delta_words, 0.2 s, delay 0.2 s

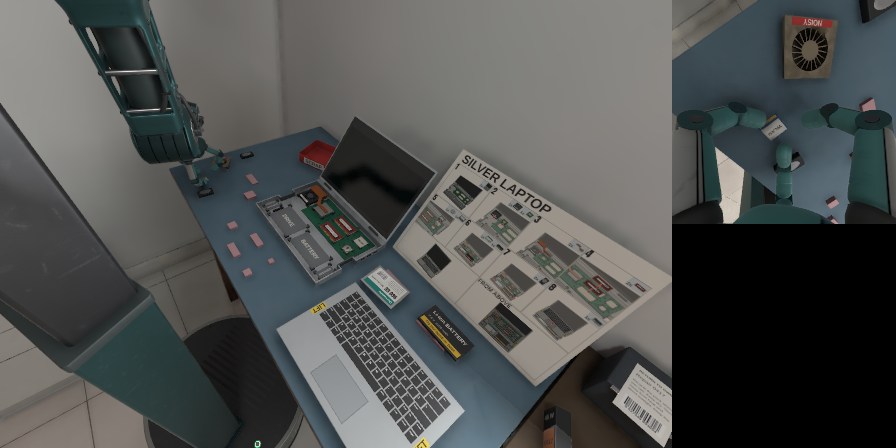R -351 607 754, 21 97 14, 89 -14 -44, 44, tips 0 -31 137, 26 15 136, -26 15 137. Base. Camera 1419, 6 72 69, 100 -8 0

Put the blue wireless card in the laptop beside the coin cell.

R right 1 up 15 near 1 tipaway 0t500500500i501500500m500500500 B500500500
